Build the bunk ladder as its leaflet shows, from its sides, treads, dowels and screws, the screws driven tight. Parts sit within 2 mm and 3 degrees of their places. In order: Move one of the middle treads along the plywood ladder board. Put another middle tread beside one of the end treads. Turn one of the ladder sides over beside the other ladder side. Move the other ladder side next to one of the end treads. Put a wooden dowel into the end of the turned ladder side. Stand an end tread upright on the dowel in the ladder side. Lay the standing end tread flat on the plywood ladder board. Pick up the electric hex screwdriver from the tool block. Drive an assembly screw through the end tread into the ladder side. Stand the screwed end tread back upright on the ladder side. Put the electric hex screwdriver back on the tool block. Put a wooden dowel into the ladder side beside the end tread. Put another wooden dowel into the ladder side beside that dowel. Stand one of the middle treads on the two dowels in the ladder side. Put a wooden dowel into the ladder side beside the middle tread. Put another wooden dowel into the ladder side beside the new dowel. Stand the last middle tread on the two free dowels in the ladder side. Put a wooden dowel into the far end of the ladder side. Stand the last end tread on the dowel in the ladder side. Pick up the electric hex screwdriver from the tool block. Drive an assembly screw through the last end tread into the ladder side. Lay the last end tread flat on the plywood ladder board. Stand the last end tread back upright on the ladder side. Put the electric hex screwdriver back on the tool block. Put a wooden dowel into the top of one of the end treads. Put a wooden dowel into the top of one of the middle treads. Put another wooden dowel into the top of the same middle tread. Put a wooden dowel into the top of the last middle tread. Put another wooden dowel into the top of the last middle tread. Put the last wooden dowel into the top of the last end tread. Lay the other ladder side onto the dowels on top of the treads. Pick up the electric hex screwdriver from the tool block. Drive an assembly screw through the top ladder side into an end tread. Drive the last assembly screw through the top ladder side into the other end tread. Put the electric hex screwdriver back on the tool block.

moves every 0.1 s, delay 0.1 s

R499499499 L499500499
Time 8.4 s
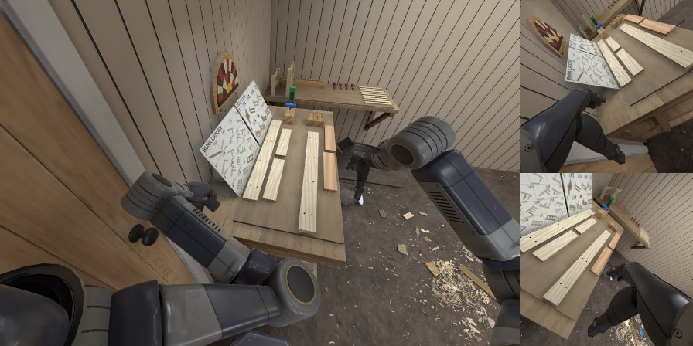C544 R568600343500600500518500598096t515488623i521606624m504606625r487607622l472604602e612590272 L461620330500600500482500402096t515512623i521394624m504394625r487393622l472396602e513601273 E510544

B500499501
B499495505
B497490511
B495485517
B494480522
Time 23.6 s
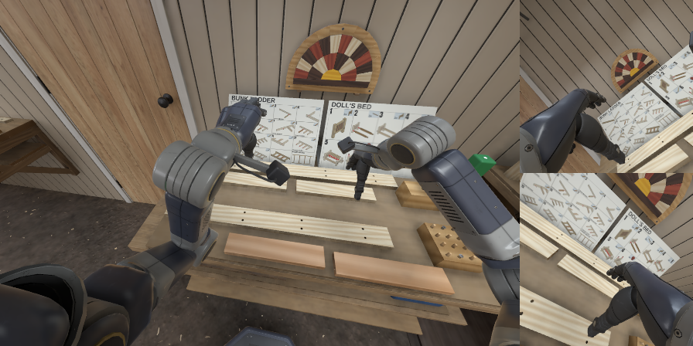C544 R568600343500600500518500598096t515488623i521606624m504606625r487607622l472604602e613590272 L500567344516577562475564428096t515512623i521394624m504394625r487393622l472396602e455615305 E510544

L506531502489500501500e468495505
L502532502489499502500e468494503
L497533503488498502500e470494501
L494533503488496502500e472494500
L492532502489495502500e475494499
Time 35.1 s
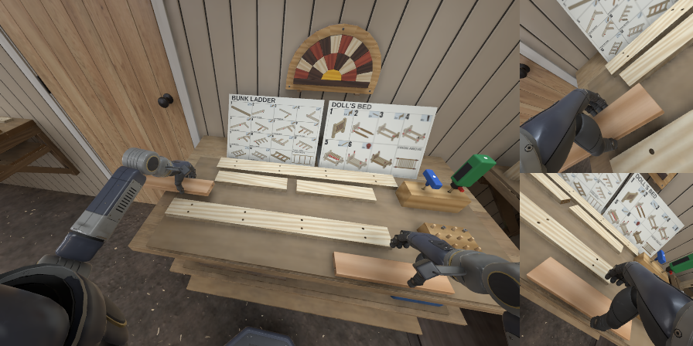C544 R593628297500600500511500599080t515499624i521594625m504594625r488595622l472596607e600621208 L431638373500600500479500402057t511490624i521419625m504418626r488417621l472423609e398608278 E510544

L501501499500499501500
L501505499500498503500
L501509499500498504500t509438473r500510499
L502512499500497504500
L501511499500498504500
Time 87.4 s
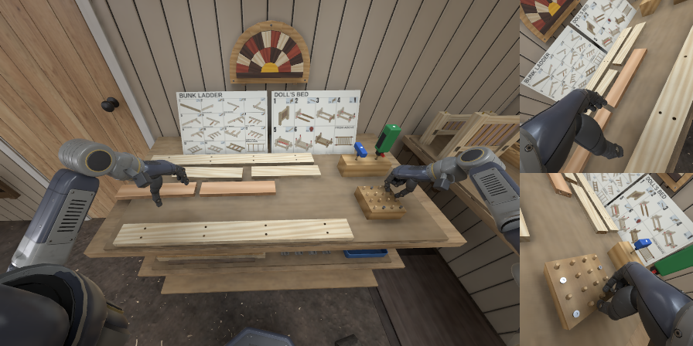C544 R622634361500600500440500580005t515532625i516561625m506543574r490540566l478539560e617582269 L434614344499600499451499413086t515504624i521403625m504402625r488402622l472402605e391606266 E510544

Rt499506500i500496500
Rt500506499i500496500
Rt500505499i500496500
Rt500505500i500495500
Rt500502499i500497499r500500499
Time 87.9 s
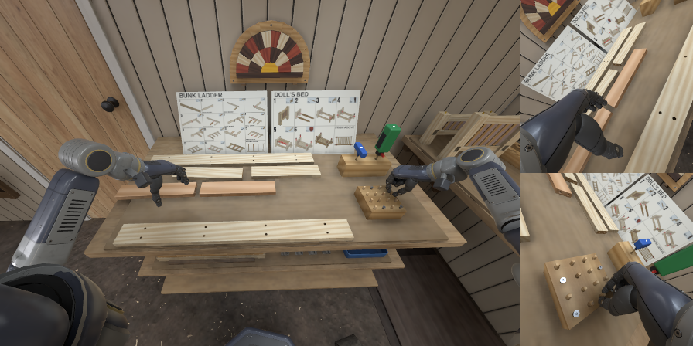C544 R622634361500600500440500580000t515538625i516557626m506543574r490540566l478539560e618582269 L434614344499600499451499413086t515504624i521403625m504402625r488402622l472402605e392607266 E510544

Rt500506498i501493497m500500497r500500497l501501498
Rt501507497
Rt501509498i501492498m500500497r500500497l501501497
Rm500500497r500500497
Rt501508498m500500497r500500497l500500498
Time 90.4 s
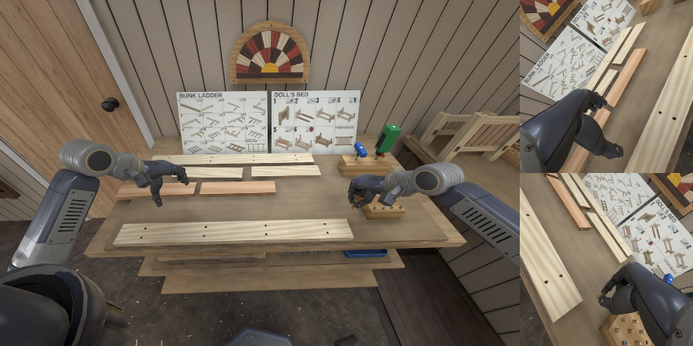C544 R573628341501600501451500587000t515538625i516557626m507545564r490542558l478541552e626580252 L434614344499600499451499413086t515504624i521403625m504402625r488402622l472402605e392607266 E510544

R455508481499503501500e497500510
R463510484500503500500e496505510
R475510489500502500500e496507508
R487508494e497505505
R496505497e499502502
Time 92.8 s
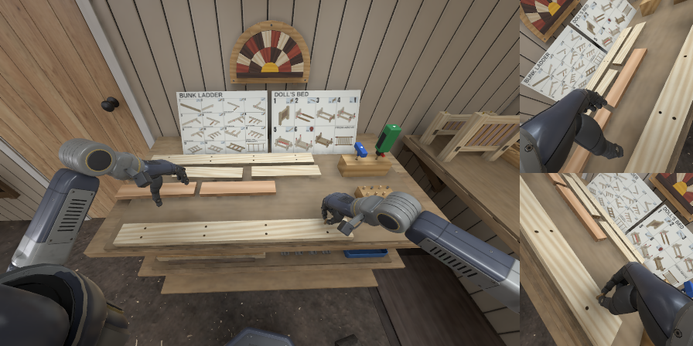C544 R557637335497600507455493589000t515538625i516557626m507545564r490542558l478541552e624587251 L434614344499600499451499413086t515504624i521403625m504402625r488402622l472402605e392606266 E510544

Rt501504499i501496499
Rt500499500i500499500
Rt500498500i500501500
Rt500497500i500503500
Rt500496500i500504500
Rt500493500i499507499m500500502r500500502l500500502
Ri499504499m500499505r500500503l500500503
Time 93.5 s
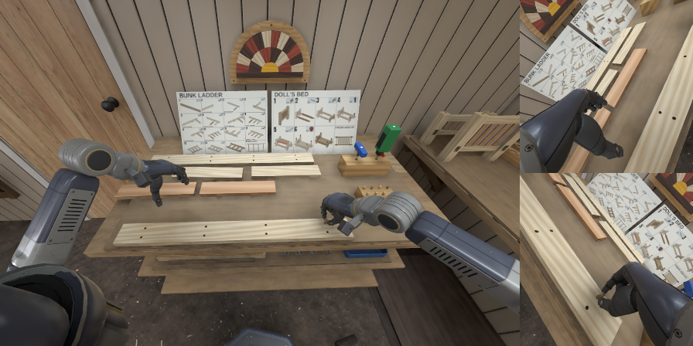C544 R557637335498600507455493589006t515532625i516562626m507545565r490542558l478541553e624587251 L434614344499600499451499413086t515504624i521403625m504402625r488402622l472402605e392606266 E510544

Rt500497500m500500504r500499504l500499503
Rm500499506r500500504l501498504
Rm500499505r500500502
Rr500500502l501499503
Rr500500502
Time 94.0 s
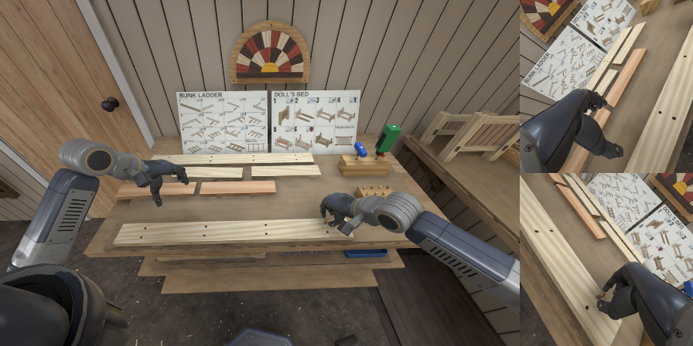C544 R557637335497600507455493589008t515530625i515564625m507543573r490542564l479539558e624587251 L434614344499600499451499413086t515504624i521403625m504402625r488402622l472402605e392606266 E510544

Rm499500501l500500502
Rr500500502
R500498499r500499501
R500495499
R500492499498500499500r500499501
R500491500495500498500
R498493502494500498500
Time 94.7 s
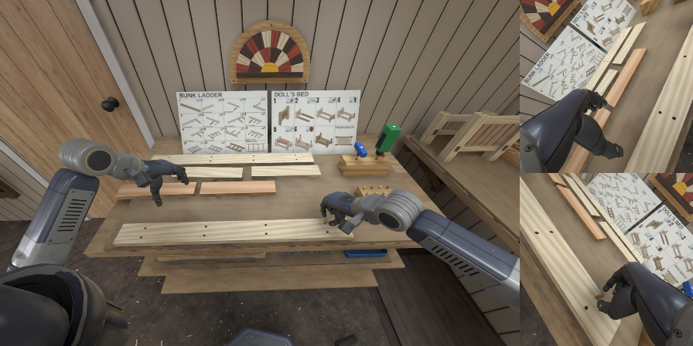C544 R557635335498600505455495589008t515530625i515564625m506543574r490541566l478539559e624584254 L434614344499600499451499413086t515504624i521403625m504402625r488402622l472402605e392606266 E510544

R496497505
R496499507
R495499507
R496502506
R498506502
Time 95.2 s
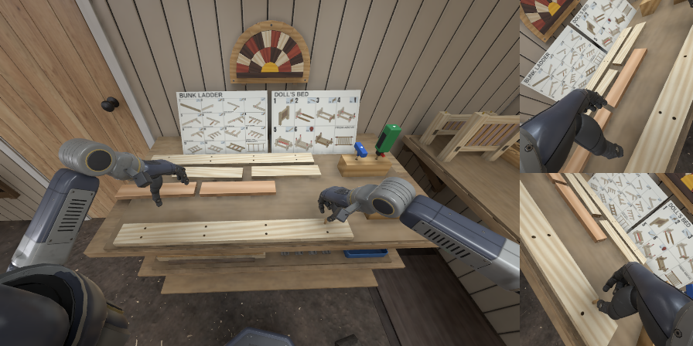C544 R555634338500600500455500589008t515530625i515564625m506543574r490540566l478539559e622583259 L434614344499600499451499413086t515504624i521403625m504402625r488402622l472402605e392606266 E510544

R500509499
R501510499e499502500
R501513499
R501515499
R501515499
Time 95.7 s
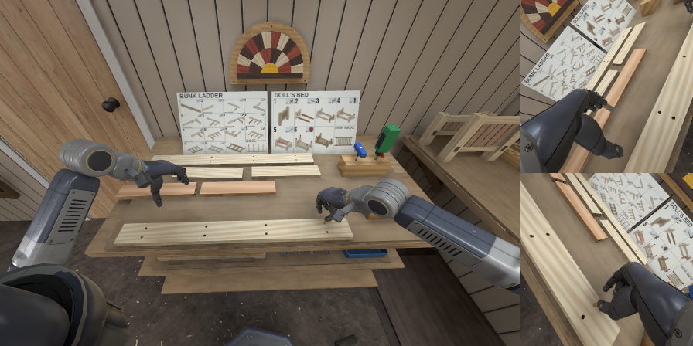C544 R554637339500600501455499589008t514531624i515564625m506543574r490540566l478539559e622585260 L434614344499600500451499413086t515504624i521403625m504402625r488402622l472402605e392607267 E510544

Rt502499500
hold
hold
hold
hold
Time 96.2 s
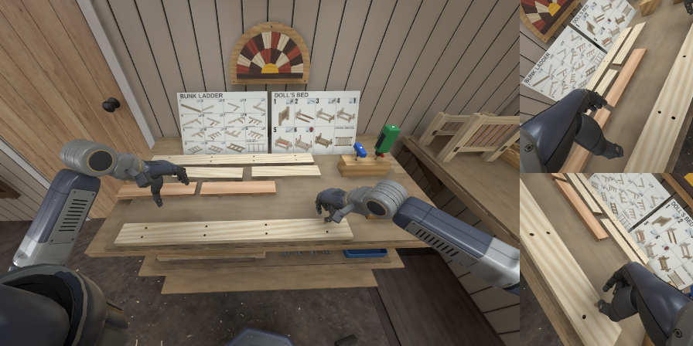C544 R554638339500600500455500589008t514530623i515564625m506543574r490540566l478539559e622585261 L434614345499600500451499413086t515504624i521403625m504402625r488402622l472402605e392607267 E510544

R501508499 L506501504500499500500t500495500i500505500m500505500r500504500l500504502
R501502499500500500500t503499501 L513503508500498500500
R500491499500500499500t503499502 L524505515500497500500t500498500i500501500m499500500r500505500l500503502
R498478498501501499500 L533507519500495500500t500489501i500505501m500503500
R496464497501502497500t500500501e501475510 L538508521500494500500t500499500i500501500m500501500
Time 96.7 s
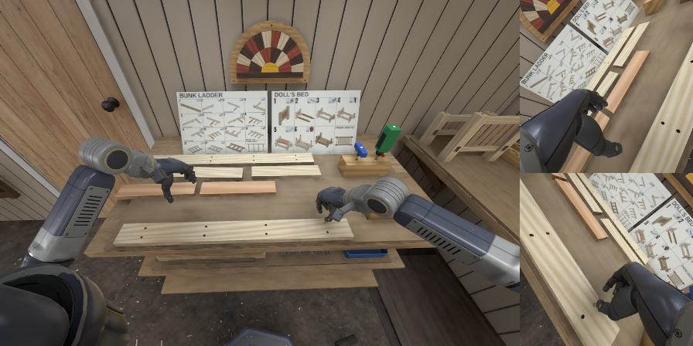C545 R554633338502600500456501590009t517529625i515564625m506543574r490540566l478539559e622582260 L443616350499600499455499410078t515498625i521407626m504405625r488407622l472405607e394606273 E510544

R494456496500503494500t499501499 L540508522501494500500
R493452496500503493500t498501499 L541509523501494500500
R493451496500502495500 L541510524501494500500e519495533
R494452497500501497500 L541510524501494500500t500501500e521493533
R496452497 L541509523501494500500
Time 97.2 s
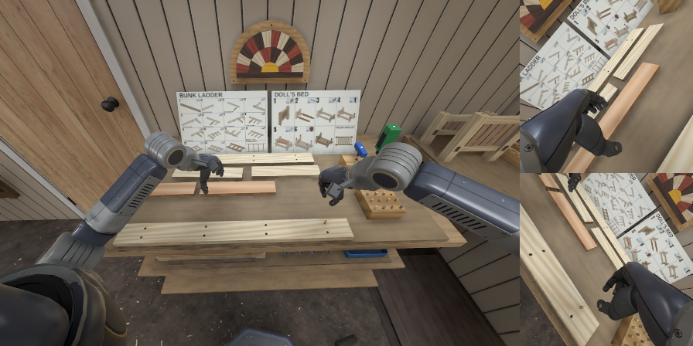C545 R551608337511599500460505591008t515531624i515564625m506543574r490540566l478539559e621565268 L466622363499600499466499406076t515498624i521408625m504407625r488407622l472406607e404604292 E510544

R497451496499499500500e497474504 L541509523500494500500
R498450496499497501500e497475502 L541509523501494500500
R499450497499495502500e496479502 L540510523501493500500
R500450497499493502500e496486503 L540510523501493499500
R501449496500491502500e493495509 L540509524501494499500
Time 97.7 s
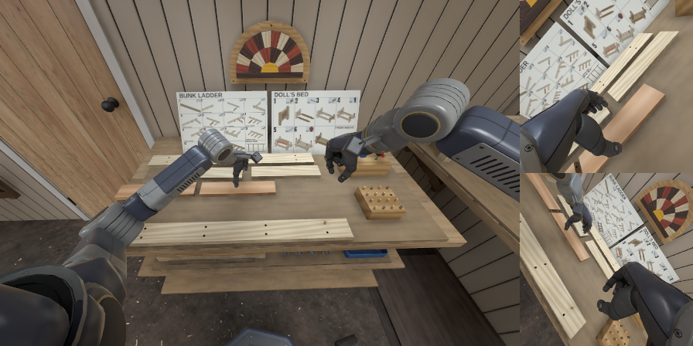C545 R550581336509600499453505588008t515530624i515564625m506543574r490540566l478539559e619553269 L488627377500600499478499403076t515498624i521408625m504407625r488407622l472406607e421601308 E510544

R502449496500490502500e492496511 L540509524501494500500
R503450496499489503500e492495511 L541509524501494500500
R504450496499487503500e489497515 L540509523501494500500
R506453496500487504500e488495515 L540509523500494499500
R505458496500487504500e487494515 L539509524500494499500
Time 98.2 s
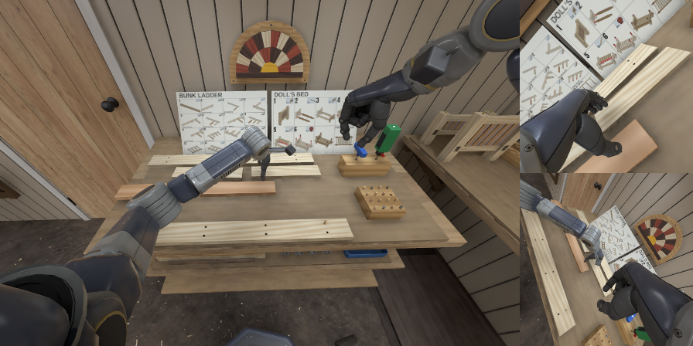C545 R552554334503600500435502576008t515530624i515564625m506543574r490540566l478539559e614550275 L510633390500600499489499401076t515498624i521408625m504407625r488407622l472406607e444594318 E510544

R504469497500490503500e488497514 L537509523501494500500
R503481498500494502500 L534508520501494500500
R501491498 L525505514
L514503508501498499500
L504501504
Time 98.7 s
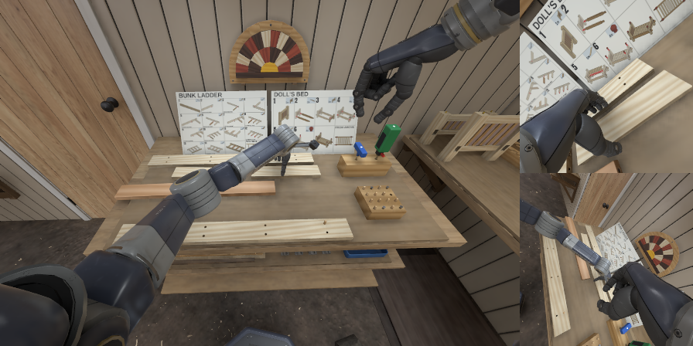C545 R553545333500600500427499569008t515530624i515564625m506543574r490540566l478539559e610549279 L525636399500600499497499400076t515498624i521408625m504407625r488407622l472406607e465587319 E510544

hold
hold
hold
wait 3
R498499499
R497499499
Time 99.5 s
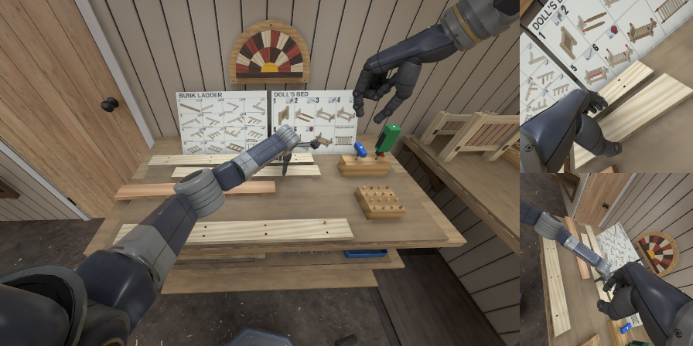C545 R553545333500600500428500569008t515530624i515564625m506543574r490540566l478539559e610549279 L526637400500600500497500400076t515498624i521408625m504407625r488407622l472406607e466587319 E510544

hold
hold
R499500498
hold
L499502498500499500500
R499499499 L499507498500498501500
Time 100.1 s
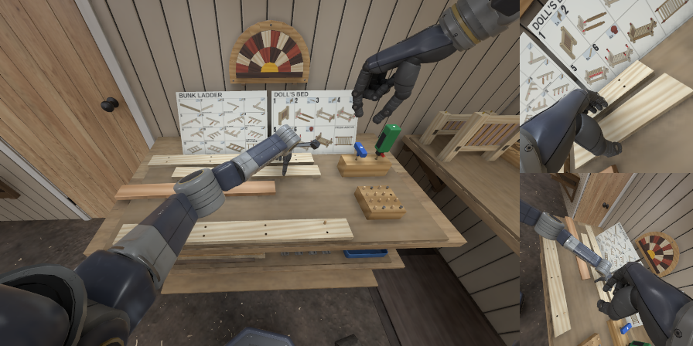C545 R553545333500600500428500569008t515530624i515564625m506543574r490540566l478539559e610549279 L526637400500600500497500400076t515498624i521408625m504407625r488407622l472406607e466587319 E510544

L498512499500498501500
L498516499500498500500
L498517499
Ri501500500 L499513498
L499507498
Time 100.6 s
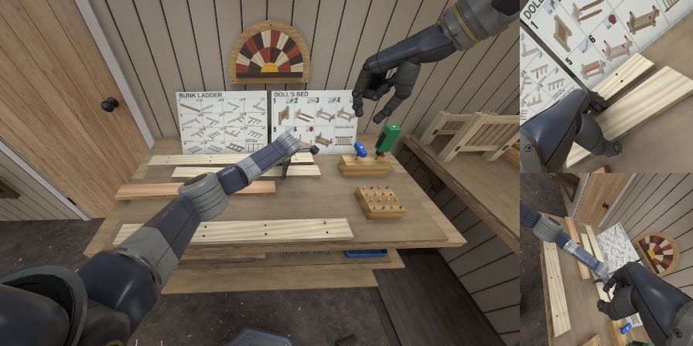C545 R553545333500600500428500569008t515530624i515564625m506543574r490540566l478539559e610549279 L526644400500600500501500400075t515498624i521408625m504409625r488407622l472406607e469590318 E510544

hold
Ri499500500
hold
Lm500497500
Lm500496500
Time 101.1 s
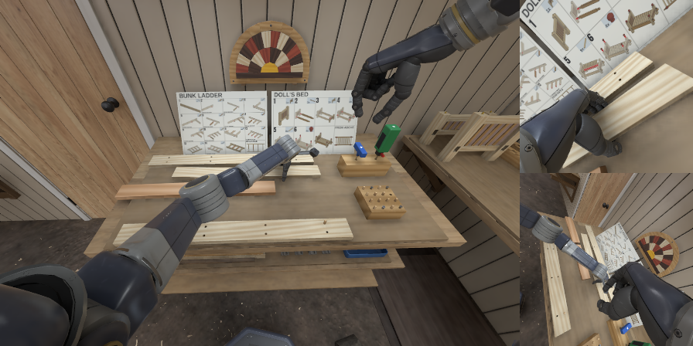C544 R553545333500600501428500569008t515531624i515564625m506543574r490540566l478539559e610549279 L526645400500600501501501400075t515498624i521408625m504410625r488407622l472406607e469590318 E510544

hold
Lt500495500i500505500m500504500r500504500l500504502
Lm500505500
Li500505500r500504500
Lt500496500i500505500m500505500r500505500l500506501
Lt500496500i500505500m500505500
Lt500496500i501500500m500505500r500505500l500505500
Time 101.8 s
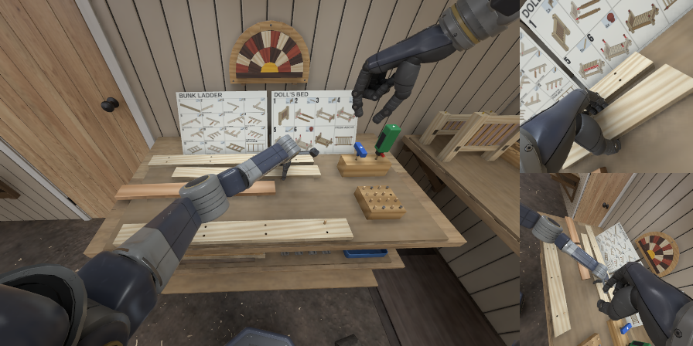C545 R553545333500600500428500569008t515531624i515564625m506543574r490540566l478539559e610549279 L526645400500600501501501400064t515493624i521414625m504415625r488413622l472413609e469590318 E510544

Lt500499500i501500500m500500501r500506500l500504500
Lt501476497i500512499m500505499
Lt504452487i499526496m500512498r500506499
Lt506438474i499534492m500518496r500509499
Lt506440475
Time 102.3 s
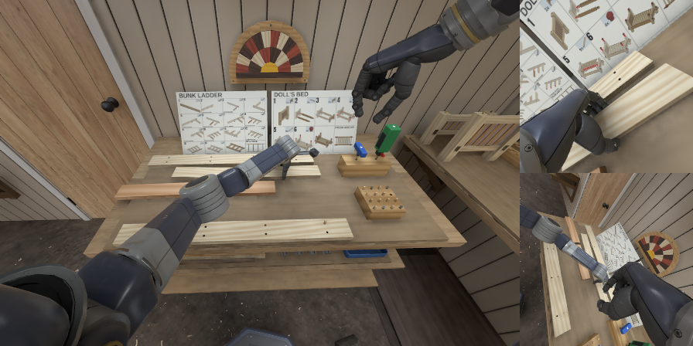C545 R553545333500600500428500569008t515531624i515564625m506543574r490540566l478539559e610549279 L526645400500600500500500400058t516489624i521416625m504417625r488417622l472418610e469590318 E510544

Lt506439472i499537490m501521495l500504500
hold
hold
hold
L499495499
L499489498
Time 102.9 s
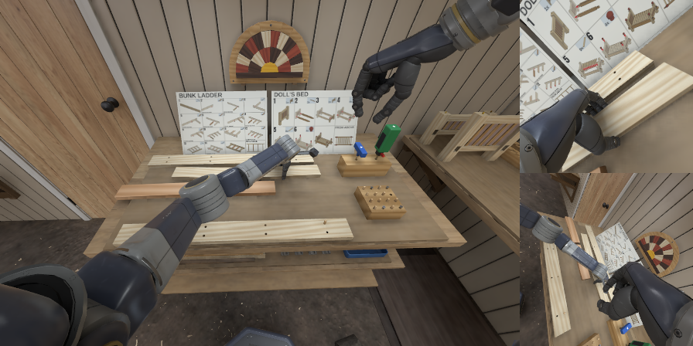C545 R553545333500600500428500569008t515531624i515564625m506543574r490540566l478539559e610549279 L526645400499600500501500400057t516488625i521416625m504417625r488417622l472422610e469590318 E510544

L501477495501500498500
L503469490502499495500
L507466480502498491500e477501503
L510468470502498487500
L512472465503498484500
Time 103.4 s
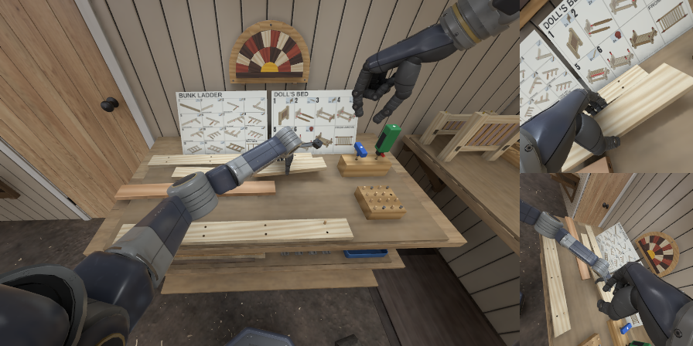C545 R553545333500600500428500569008t515531624i515564625m506543574r490540566l478539559e610549279 L529631392512599503503503400057t516488625i521416625m504417625r488417622l472422610e458591319 E510544

L513475465503499482500
L513480465502499481500
L512483465502499481500
L512485466502500482500t504439472r501510499e486521488
L512486467502500482500e488520487
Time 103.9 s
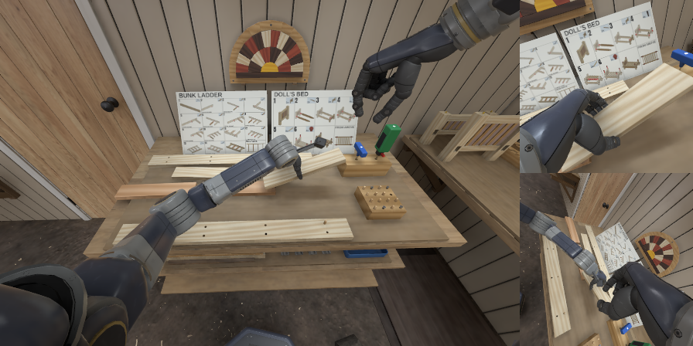C545 R553545333500600500428500569008t515531624i515564625m506543574r490540566l478539559e610549279 L538620374544589509507506400057t516488625i521416625m504417625r488417622l472422610e448603314 E510544

L512488467501500482500e491523484
L511489467501500482500e493524482
L511489468501501482500
L511489468501501482500
L510489469501501482500
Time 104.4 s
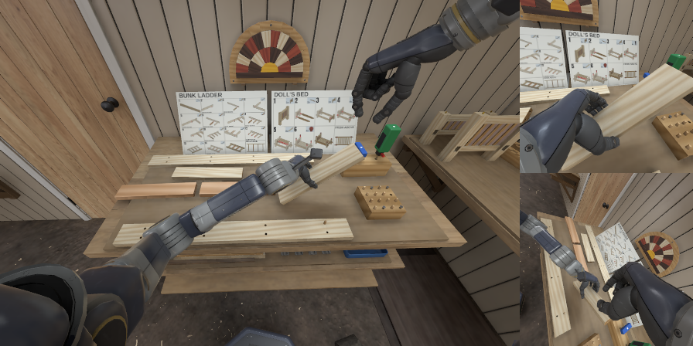C545 R553545333500600500428500569008t515531624i515564625m506543574r490540566l478539559e610549279 L545613357571569510508506401057t515488625i521417625m504417625r488417622l472422610e444616303 E510544

L510488469501501482500
L509488470500501482500
L508488471500502482500e499520474
L507488474501502482500e498519472
L506488476501502482500e500518470
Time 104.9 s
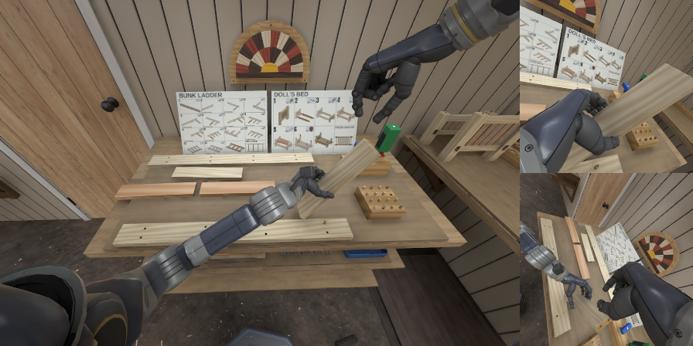C545 R553545333500600500428500569008t515531624i515564625m506543574r490540566l478539559e610549279 L552605340592538509508505400057t515488625i521417625m504417625r488417622l472422610e444628289 E510544

L505488478501502482500e500517468
L504489480501503482500e500515468
L502491484501503482500e500513469
L501493488501503483500e500511472
L500498491502503486500e500508477
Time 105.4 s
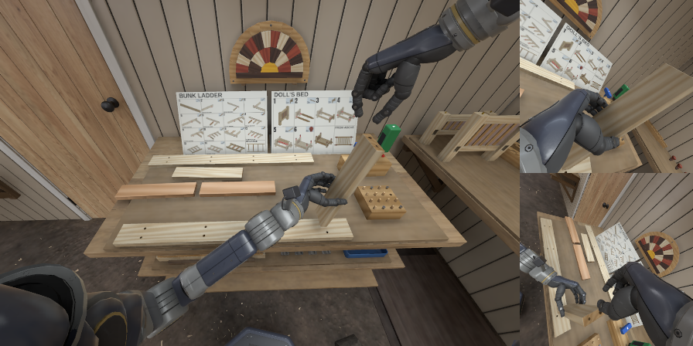C544 R553545333500600500428500569008t515531624i515564625m506543574r490540566l478539559e610549279 L554600332599510505504504400057t515488625i521417625m504417625r488417622l472422610e444636272 E510544

L499503494501502490500e500505481
L499505497
L499505498
L499503499
hold
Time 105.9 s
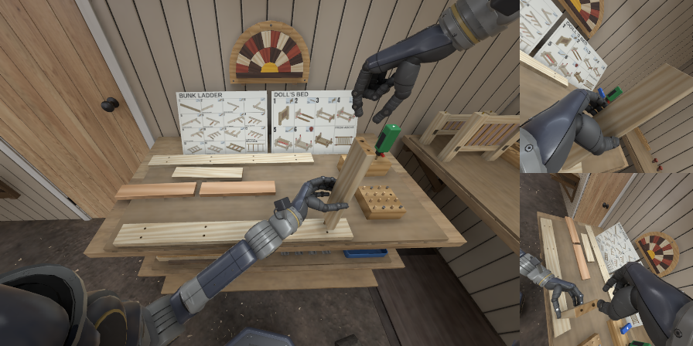C544 R553545333500600500428500569008t515531624i515564625m506543574r490540566l478539559e610549279 L554602331600501503503505400057t514488625i521417625m504417625r488417622l472422610e444638265 E510544

hold
hold
L499504498499500499500
L499509498
L499509498
L499506499
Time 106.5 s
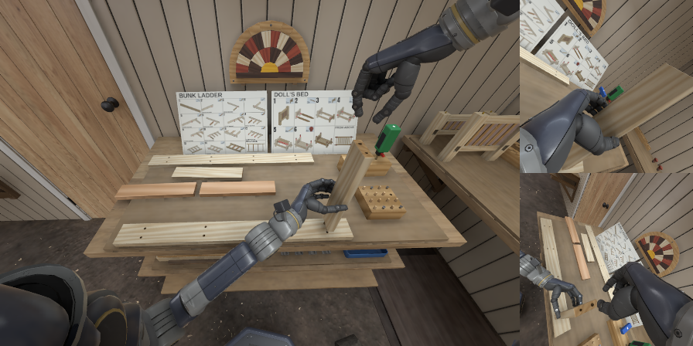C544 R553545333500600500428500569008t515531624i515564625m506543574r490540566l478539559e610549279 L554605331600500503503504400057t514488625i521417625m504417625r488417622l472422610e444638263 E510544

L499504499
L499503499
L499504499
L499505499
hold
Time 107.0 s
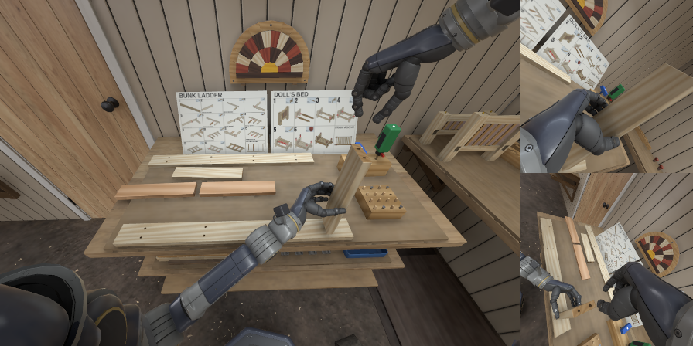C544 R553545333500600500428500569008t515531624i515564625m506543574r490540566l478539559e610549279 L554607331600500503503504400057t515488625i522417625m504417625r488417622l472422610e444639261 E510544

L499503500
L500503500
hold
hold
hold
R499507500
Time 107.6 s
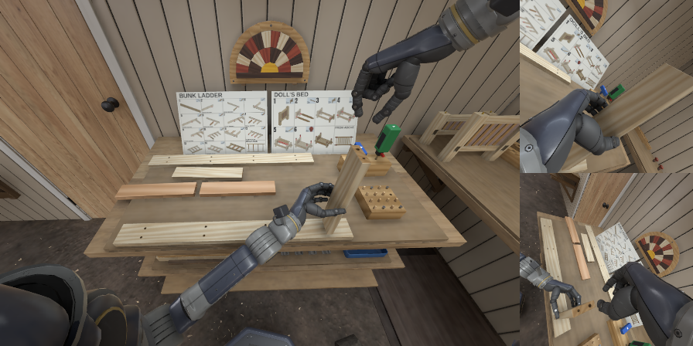C544 R553545334500600500428500569008t515531624i515564625m506543574r490540566l478539559e610549279 L554607331600500503503504400057t515488625i522417625m504417625r488417622l472422610e445639261 E510544

R499515501
R499524502499500500500
R499530503
R499531503
R500527502e506517495
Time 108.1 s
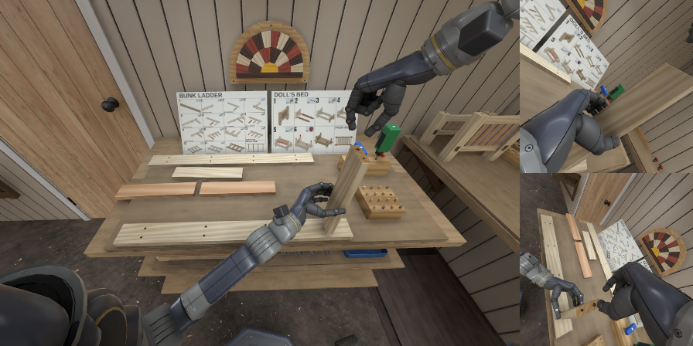C544 R553556335500600499428500569008t515531624i515564625m506543574r490540566l478539559e612559279 L554607331600500503503504400057t515488625i522417625m504417625r488417622l472422610e445639261 E510544

R500520500 L499503499
R499513499 L499504499
R499509499 L500506500499499501500
R499510500 L500506500
R499513500 L500507500
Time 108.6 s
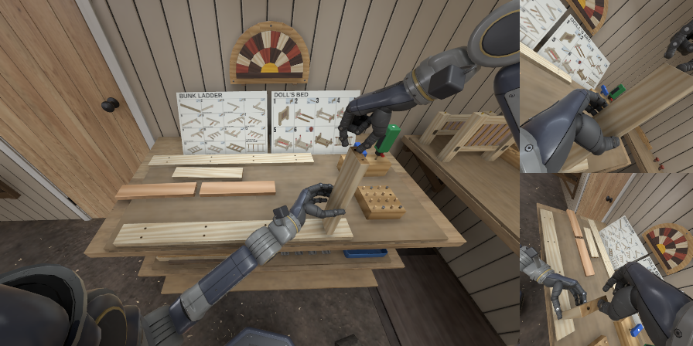C544 R553564336500600500428500569007t514531624i515564625m506543574r490540566l478539559e614563278 L554608331600500504504504400057t515488625i522417625m504417625r488417622l472422610e445639261 E510544

R500515500t502499501 L500508500499500500500
R500517500 L500508500
R500518500t503498501 L500508500
R500519500 L500508500499499501500
R500519501t503496502 L501507500
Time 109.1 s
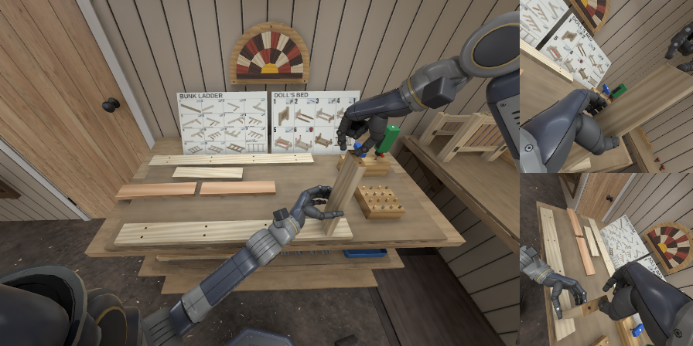C544 R553567336500600500428500569006t514533623i515564625m506543574r490540566l478539559e615565278 L554611332600499504504504400057t516488625i522416625m504416625r488417622l472422610e445639260 E510544

L501507500
Rt504494503
R500519502t504493503
Rt504492503
R500518502t505486503i500505500 Lt502451483i498529494m500517496r500507499
R500515501t506475502i500513500 Lt500482498i499510500m500506500r500502500
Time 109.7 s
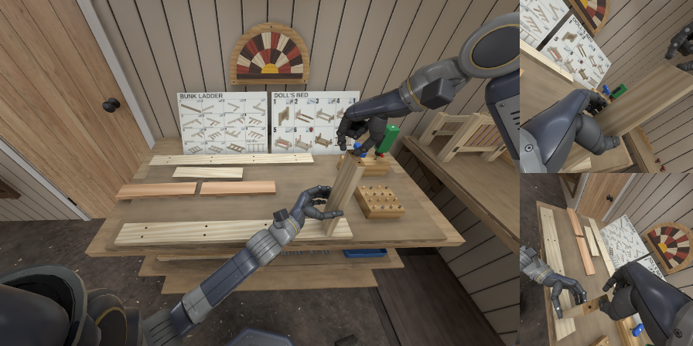C544 R553567336500600500428500569006t514533623i515565625m506543574r490540566l478539559e614565279 L554611332600500504504505400057t516488625i522416625m505416625r489417622l472422610e445639260 E510544

R500509501t507463501i500521500 L501506501t500501500i500499500m500499500r500499500l500499500
R500498499t508451497i500526500 L500504501t500502500i500498500m500498500r500498500l500497500
R502488498t508452495 L499500502t498502499i500496500m500496500r500496500l500496500
R507483502503502503500t501480496 L500496500t499502499i500495500m500495500r500495500l500495500
R511487507505504505500t495508501e505501494 L499496499t498512499i500489500m500489500r500489500l501492500
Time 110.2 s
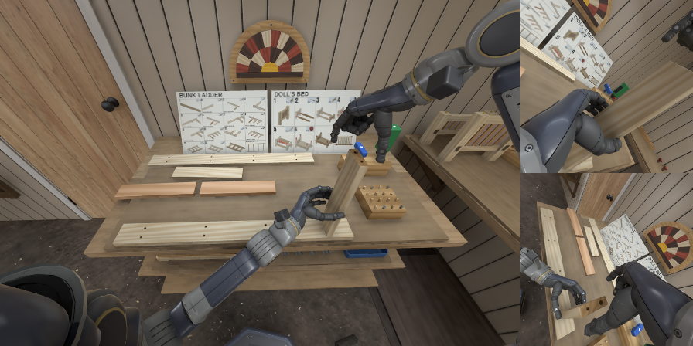C545 R554563336499600500428499570073t521481621i515594625m506543574r490540566l478539559e613562278 L554611331600501504504503400067t517494624i522412625m505412625r489413622l472418610e445639259 E510544

R518499515507507508500t494517504e509515488 L499497499t498515499i499487500m499487500r499486500l501488498e499499504
R524510522509509511500t496514503e510528485 L499498499t498510500i499492500m499491500r499491500
R528517525509510512500t498507501e508537484 Lt499501501i499500500m499499500r499499500l500493497
R529518524509510512500e505537484 Lt500496501i499504500m500504500r500503500
R530518522509510512500e503537483
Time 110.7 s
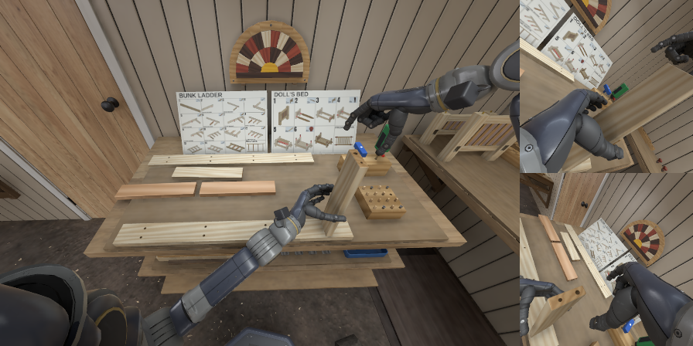C545 R566568348481597516443476578055t515499624i515594625m506543574r490540566l478539559e618577270 L554611331600501505505503400086t515504624i521403626m504403626r488403622l473407608e445639259 E510544

R530518521509510513500e500536484 Lm500502500
R531518520508510513500 Lt500499500
R531518520508510513500
R531518519507511513500
R530519517507511513500
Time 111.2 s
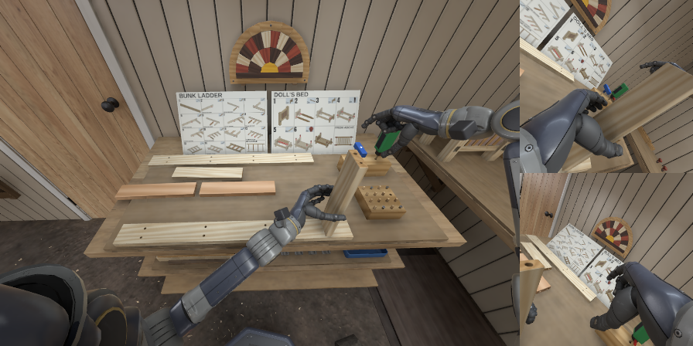C544 R583577361463586535467453582055t515499624i515594625m506543574r490540566l478539559e616595263 L554611331600501505505503400082t515502625i521404626m504405626r488404622l473407608e445639260 E510544

R529518516507510513500
R528517515506510513500
R527516514506511514500
R526517513506511514500e489520494
R524517512506511513500
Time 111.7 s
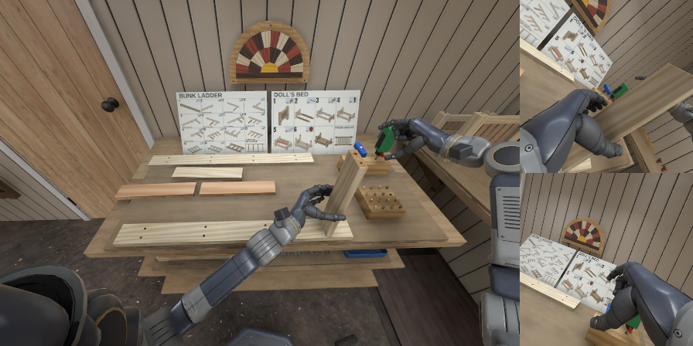C544 R599586370451569553498439579055t515499624i515594625m506543574r490540566l478539559e609608259 L554611331600501505505503400082t515502625i521404626m504405626r488404622l473407608e445639260 E510544

R523515511505512513500
R520514510505512514500
R518514510505511514500
R517513509505511513500
R516512509504512513500
